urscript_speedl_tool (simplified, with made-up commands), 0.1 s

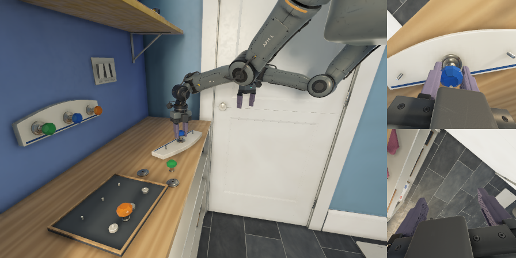R 314 247 1075, 0 100 0, 83 0 56, 94. L -57 350 848, -1 100 0, -83 -1 -55, 36. Base. Camera 405, 1 35 94, 100 -2 0

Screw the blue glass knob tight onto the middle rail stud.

right: speedl(in_tool([0.000, 0.000, 0.000, 0.00, 0.00, 0.00]), a=5)
right: rq_move(0)
left: speedl(in_tool([0.002, 0.001, 0.005, 0.00, -0.01, 2.03]), a=5)
left: rq_move(180)
set_base([0.000, 0.000, 0.00])
